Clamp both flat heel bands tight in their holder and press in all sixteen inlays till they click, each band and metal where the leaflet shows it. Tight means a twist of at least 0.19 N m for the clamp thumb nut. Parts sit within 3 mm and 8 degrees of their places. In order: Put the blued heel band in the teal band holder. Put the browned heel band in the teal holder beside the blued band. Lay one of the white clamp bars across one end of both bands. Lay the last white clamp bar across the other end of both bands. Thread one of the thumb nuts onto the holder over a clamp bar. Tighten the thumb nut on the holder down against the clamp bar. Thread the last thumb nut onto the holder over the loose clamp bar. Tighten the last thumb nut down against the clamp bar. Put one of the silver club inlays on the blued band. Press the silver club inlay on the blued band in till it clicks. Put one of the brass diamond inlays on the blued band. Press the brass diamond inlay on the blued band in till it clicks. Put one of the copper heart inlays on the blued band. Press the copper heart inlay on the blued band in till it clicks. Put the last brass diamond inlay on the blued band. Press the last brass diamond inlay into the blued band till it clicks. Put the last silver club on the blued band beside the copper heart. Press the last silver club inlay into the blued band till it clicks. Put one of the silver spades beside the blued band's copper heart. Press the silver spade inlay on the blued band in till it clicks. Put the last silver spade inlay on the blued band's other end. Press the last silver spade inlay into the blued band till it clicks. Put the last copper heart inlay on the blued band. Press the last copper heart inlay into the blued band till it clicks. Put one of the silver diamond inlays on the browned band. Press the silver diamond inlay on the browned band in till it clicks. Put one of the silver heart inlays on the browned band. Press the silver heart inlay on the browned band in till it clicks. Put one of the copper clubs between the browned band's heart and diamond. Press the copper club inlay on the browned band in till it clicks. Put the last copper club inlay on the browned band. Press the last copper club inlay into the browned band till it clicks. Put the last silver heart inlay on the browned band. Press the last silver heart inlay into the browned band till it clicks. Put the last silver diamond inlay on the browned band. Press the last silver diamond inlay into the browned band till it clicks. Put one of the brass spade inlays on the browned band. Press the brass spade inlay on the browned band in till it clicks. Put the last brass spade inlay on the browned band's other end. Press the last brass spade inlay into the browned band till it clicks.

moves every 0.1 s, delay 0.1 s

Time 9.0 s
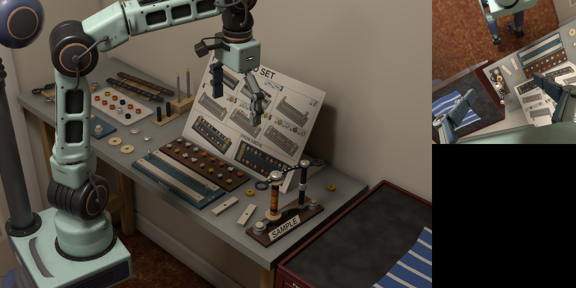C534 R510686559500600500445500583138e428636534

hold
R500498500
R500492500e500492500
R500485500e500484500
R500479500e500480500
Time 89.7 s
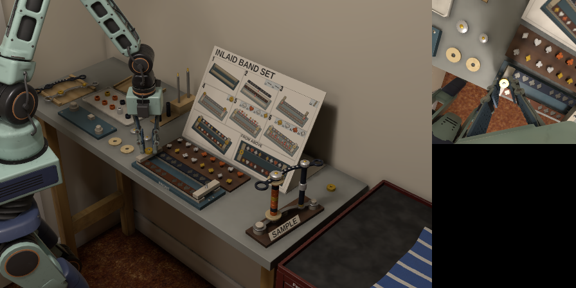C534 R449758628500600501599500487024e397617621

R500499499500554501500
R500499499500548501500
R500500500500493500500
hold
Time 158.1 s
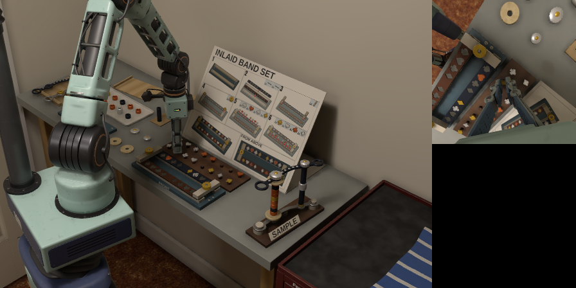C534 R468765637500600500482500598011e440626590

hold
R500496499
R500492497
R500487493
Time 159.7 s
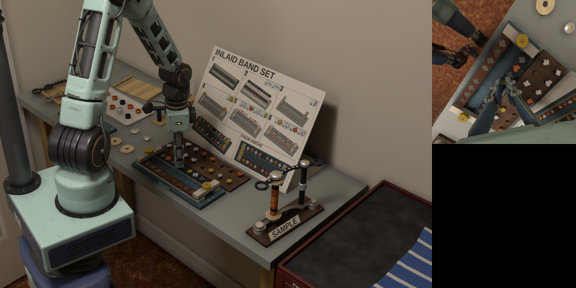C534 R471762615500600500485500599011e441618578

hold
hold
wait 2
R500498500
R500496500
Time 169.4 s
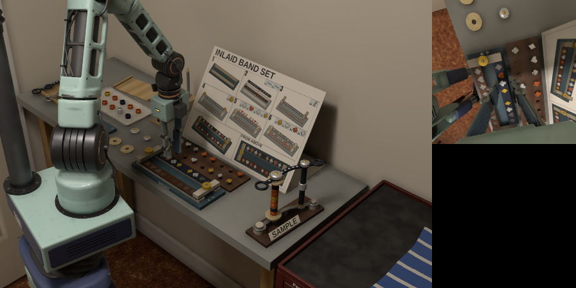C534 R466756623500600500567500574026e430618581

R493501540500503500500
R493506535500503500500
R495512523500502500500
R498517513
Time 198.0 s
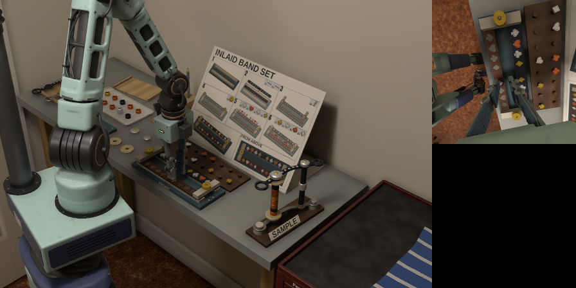C534 R471759602500600500561500579025e436614572

R522501543500467500500
R520502540500469500500
R514505529501478500500
R508508518501487500500e507510513
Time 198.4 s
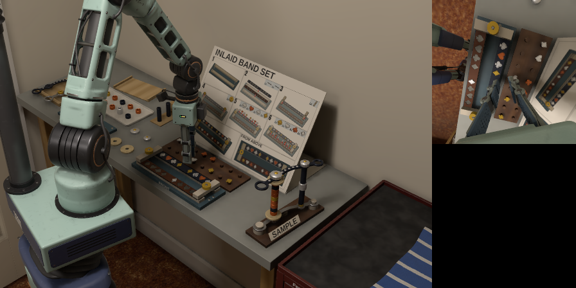C534 R479759620500600499517501599025e442620581

R504508508501494500500
R501506503
hold
R500501500500500500500
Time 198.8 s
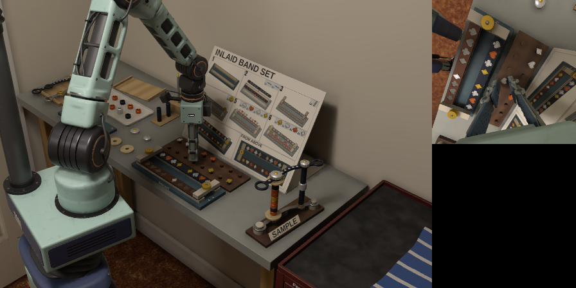C534 R481762625499600500504500600025e444623585

R500500500
hold
hold
R500503500
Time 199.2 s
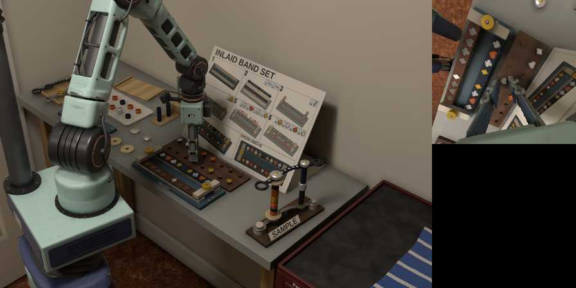C534 R481762625499600500504500600025e444623585

R500505500500499499500
R500506500
R499506500
hold
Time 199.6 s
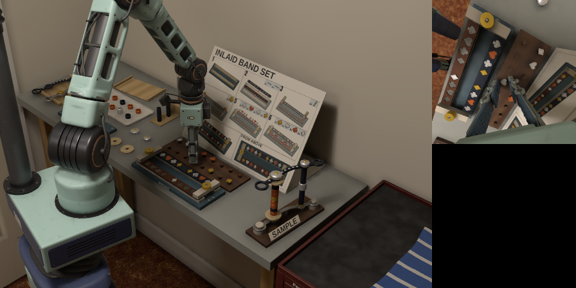C534 R481764625500600500503500600025e444624586

R500501500
R500500500501500500489
hold
hold
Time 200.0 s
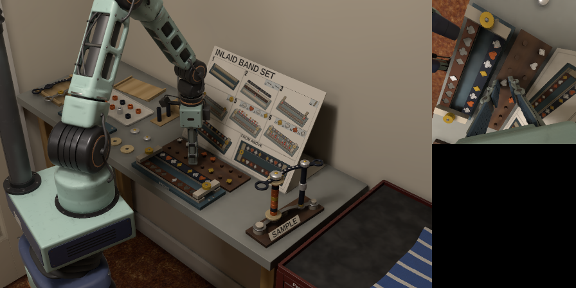C534 R481765625500600500503500600021e445624586

hold
R501500500
hold
hold
hold
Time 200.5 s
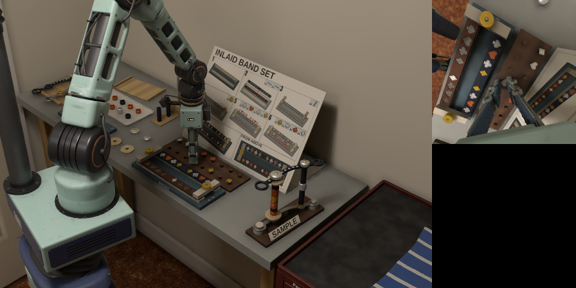C534 R481765625500600500503500600017e445624586

R500496499
R499491497
R498487492500502500500
R498486485499505500500
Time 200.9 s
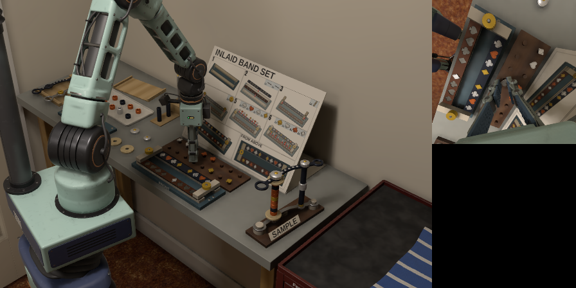C534 R481762624500600501504499600017e444623585

R496490471499510500500
R495495458500515500500
R494498450500518500500
R494500449500519500500
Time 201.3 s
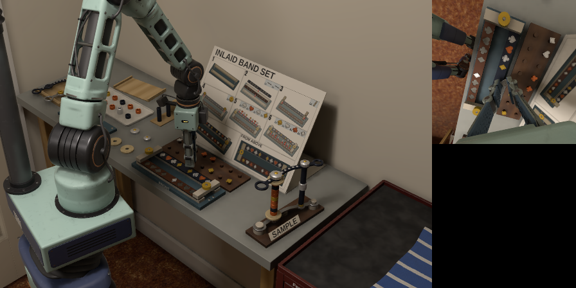C534 R480758609501600501521499598017e441617576

R494503455499517500500
R495505463499513501500
R497507476499508500500
R499508488
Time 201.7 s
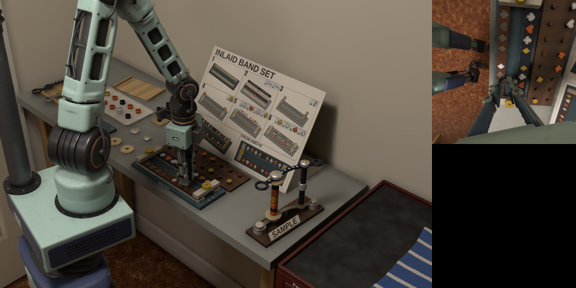C534 R478760591500600500543499590017e440613567

R500506496499501500500
R500504499
hold
R500500500501500500510
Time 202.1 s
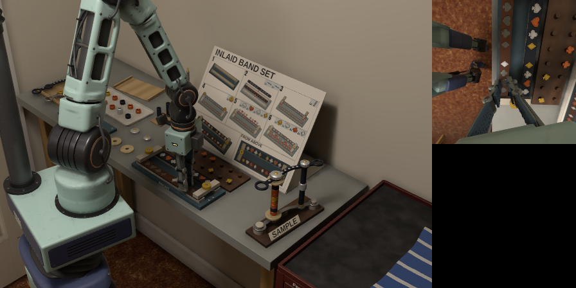C534 R477762589501600500545500589017e442614568

R500500500501500500506
hold
hold
hold
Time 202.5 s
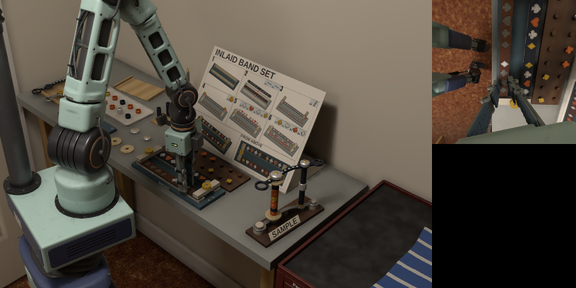C534 R477762589501600500545499589023e442614568

hold
R500498500
R500496500
hold
R500498500499500501500
R500499500499500501484
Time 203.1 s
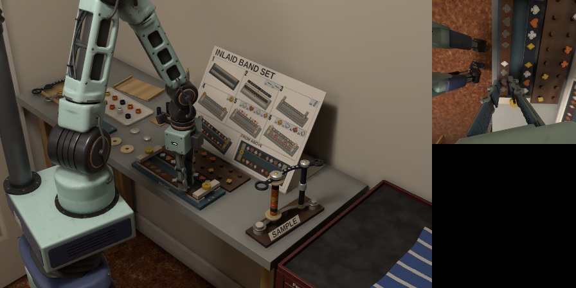C534 R477761589501600501545499589023e441613567

hold
hold
hold
hold
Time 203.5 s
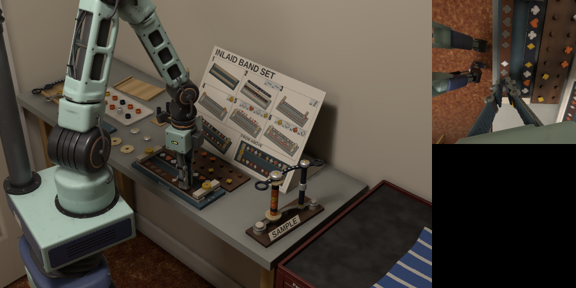C534 R477761589500600500545500589005e441613567

hold
hold
R500504500
R500508500
R500509500
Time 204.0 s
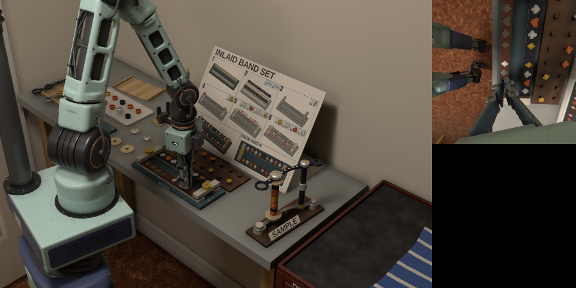C534 R477762589500600500545500589004e442614568

R500509500
R500510500
hold
hold
R501505501500500500520
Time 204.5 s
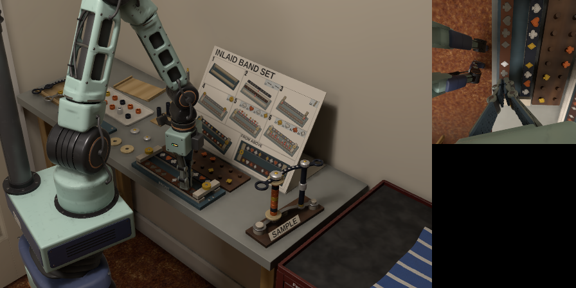C534 R477762589500600500545500589003e443614569

R502499503
R505493510500501500500
R509488519500502500500
R515490531500503500500
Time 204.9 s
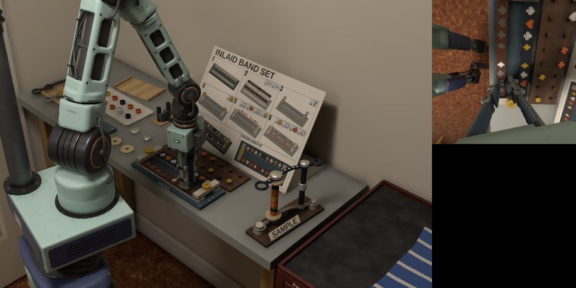C534 R479760592500600500546500589026e442614568

R521495540500504500500
R524500545500505500500
R523500546500505500500
R521501544500504500500
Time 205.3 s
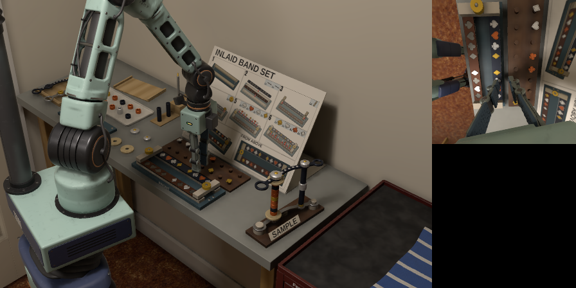C534 R488758610499600499551501586026e443618577

R520502540501504500500
R515505529501503499500
R509508516501502499500
R504508507
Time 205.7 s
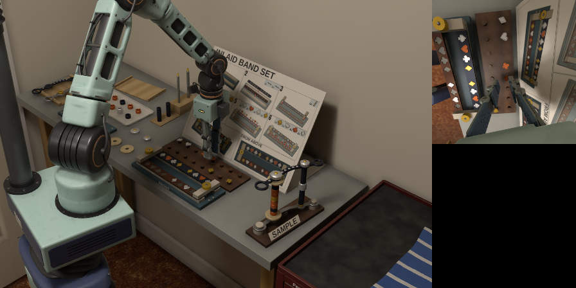C534 R495760625499600499556501583026e446626588

R502506503
hold
hold
hold
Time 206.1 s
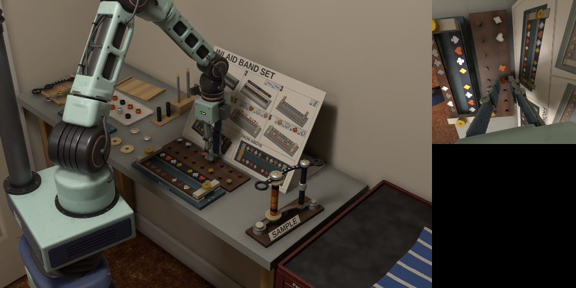C534 R495762626500600500556500583026e447628590

hold
hold
R500503500
R500506500
R499507500
